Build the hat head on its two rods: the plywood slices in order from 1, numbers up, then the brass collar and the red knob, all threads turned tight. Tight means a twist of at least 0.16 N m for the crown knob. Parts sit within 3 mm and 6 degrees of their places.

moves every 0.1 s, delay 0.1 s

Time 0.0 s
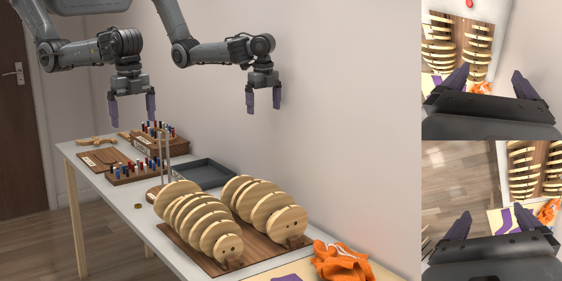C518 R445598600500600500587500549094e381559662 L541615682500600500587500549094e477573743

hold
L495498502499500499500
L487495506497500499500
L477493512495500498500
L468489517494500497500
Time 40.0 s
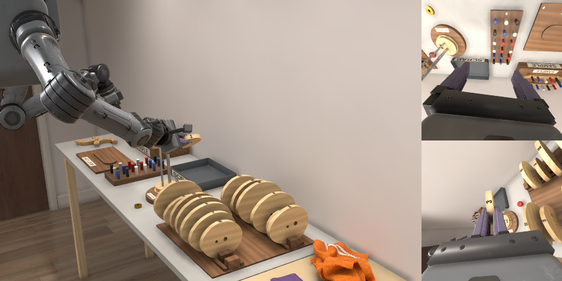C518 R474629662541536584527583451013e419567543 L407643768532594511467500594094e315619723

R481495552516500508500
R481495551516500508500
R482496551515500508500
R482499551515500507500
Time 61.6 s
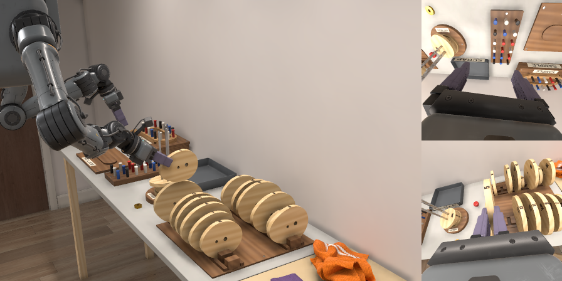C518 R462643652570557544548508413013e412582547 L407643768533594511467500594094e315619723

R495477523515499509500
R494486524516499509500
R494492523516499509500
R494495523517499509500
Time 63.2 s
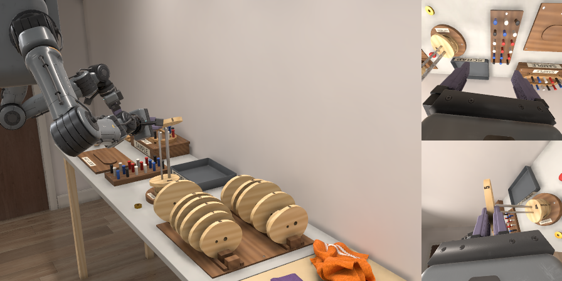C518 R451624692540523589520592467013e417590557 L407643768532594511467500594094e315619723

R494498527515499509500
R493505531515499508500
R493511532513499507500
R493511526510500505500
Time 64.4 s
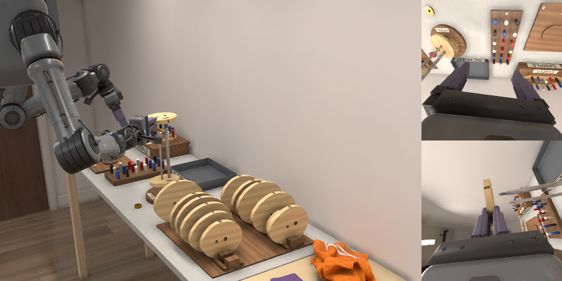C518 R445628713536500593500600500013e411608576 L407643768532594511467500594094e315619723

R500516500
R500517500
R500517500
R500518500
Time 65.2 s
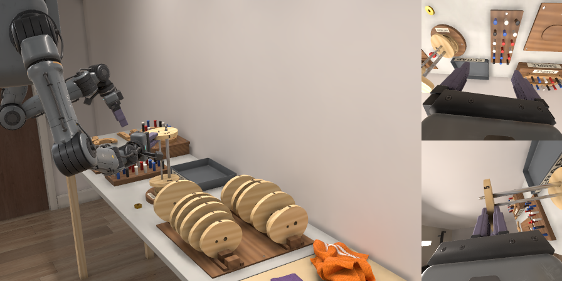C518 R445644713537500593500600500013e407612580 L407643768532594511467500594094e315619723

R500547500
R500548500
R500548500
R500545500
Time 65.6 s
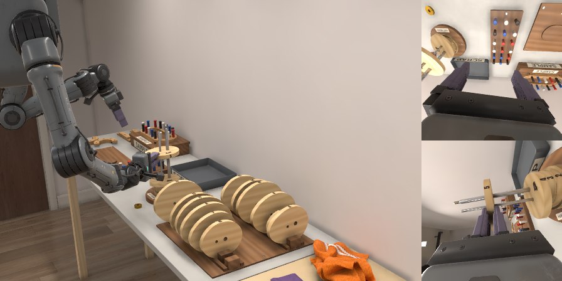C518 R445664713537500593500600500013e404617589 L407643768532594511467500594094e315619723

R500535501
R500525500500500500511
R500515500
R500507500
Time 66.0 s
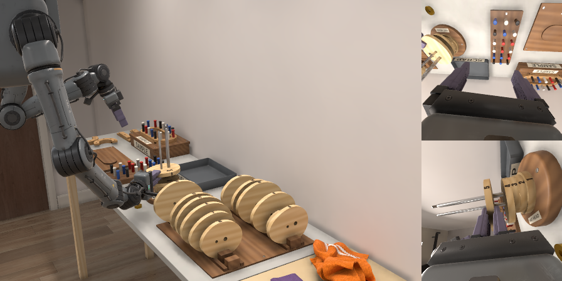C518 R445680713537500593500600500013e400620600 L407643768532594511467500594094e315619723

R501502500
hold
hold
hold
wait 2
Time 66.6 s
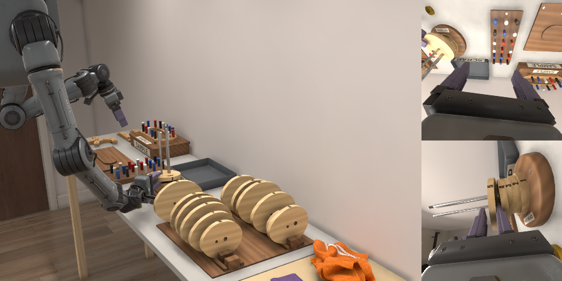C518 R445682713537500593500600500024e400620602 L407643768532594511467500594094e315619723

R495500497
R489500493
R481500488
R478499485
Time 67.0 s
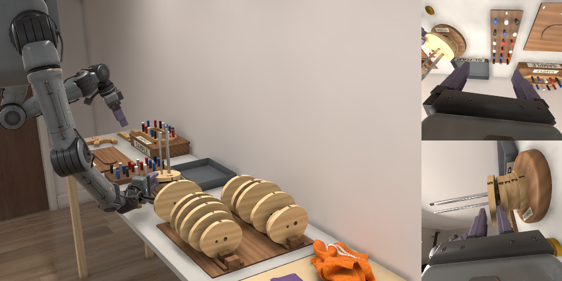C518 R442682711537500593500600500024e399620600 L407643768532594511467500594094e315619723

R481495485498500499500
R489488486496500498500
R499476486492500495500e513486464
R507466484488500493500
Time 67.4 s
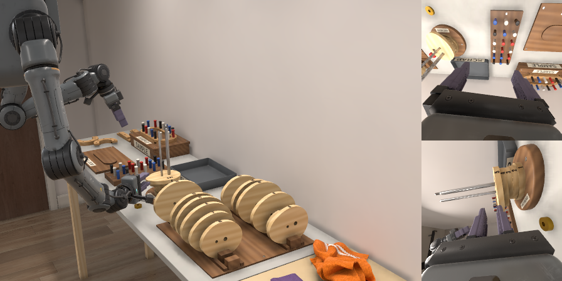C518 R435678704537504593502600495024e396619590 L407643768532594511467500594094e315619723

R513459482486501492500
R515457480485501491500
R517460478484500491500
R522465475484500491500
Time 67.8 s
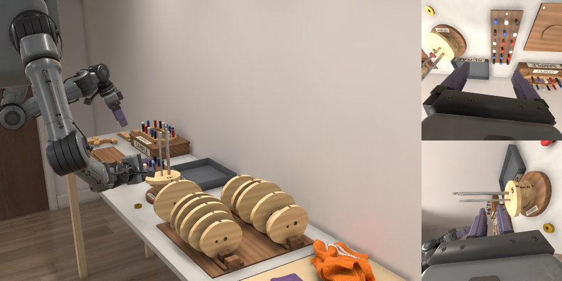C518 R441661696540519590515595473024e406608572 L407643768532594511467500594094e315619723

R529472471484501490500
R532479468485500491500
R537488465486500492500
R541497464487501492500
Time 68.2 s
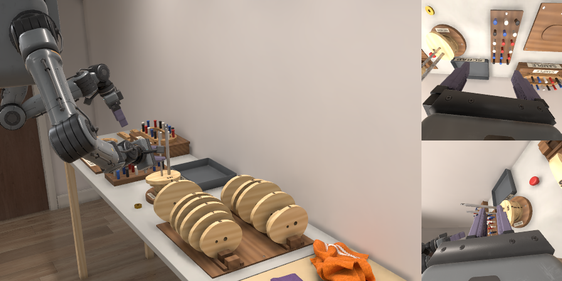C518 R455649683544533583528583452024e414594559 L407643768532594511467500594094e315619723

R541505464489501493500
R541510465490500494500
R542511465490500495500
R542512465490501495500
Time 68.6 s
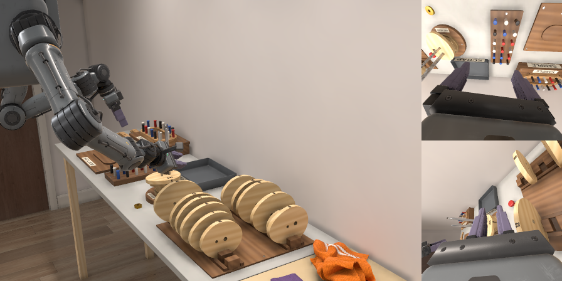C518 R473652668548542577537570439024e419584553 L407643768532594511467500594094e315619723

R541512465490501495500
R540512465490501494500
R541512464490501494500
R541513465490500494500
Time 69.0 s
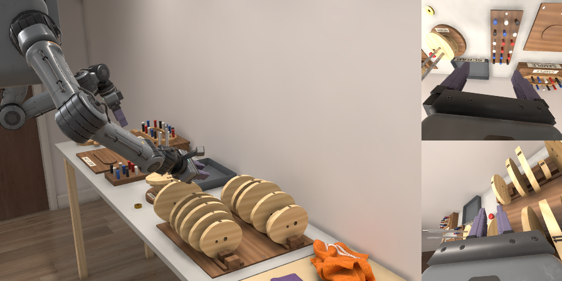C518 R492657653554548569541557429024e422580552 L407643768532594511467500594094e315619723

R541513465489500494500
R540513464488501494500e512497506
R539514463487501493500
R539515462487501493500
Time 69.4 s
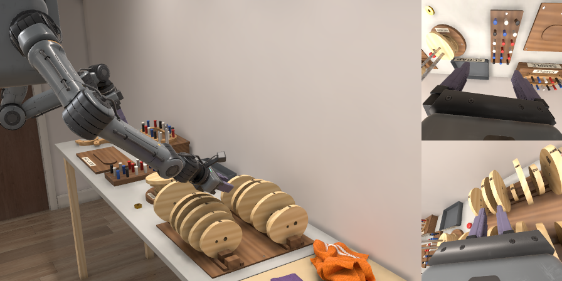C518 R511663638559553561546540421024e426579554 L407643768532594511467500594094e315619723

R538516462486501493500
R537516463486501492500
R535515464486501492500
R531514467487501493500
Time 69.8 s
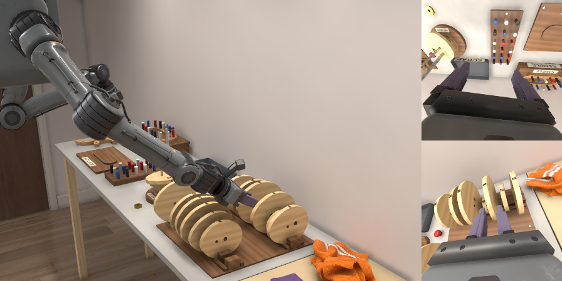C518 R528670622566557549549517414024e430581559 L407643768532594511467500594094e315619723

R523511475490501494500
R516508483493501496500
R509505490496501498500
R505502495498500499500
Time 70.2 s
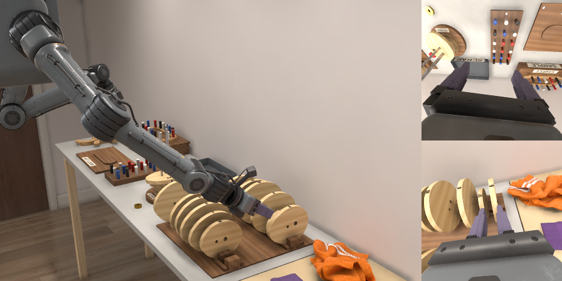C518 R537674612571557541549502413024e434584565 L407643768532594511467500594094e315619723

hold
hold
hold
hold
R503505501
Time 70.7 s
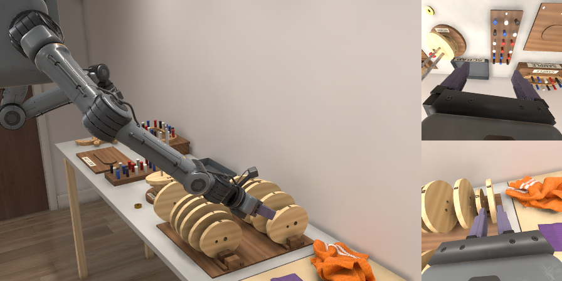C518 R538674611572557540549500413024e434584566 L407643768532594511467500594094e315619723

R507510503
R510514507
R511516507
R510514505
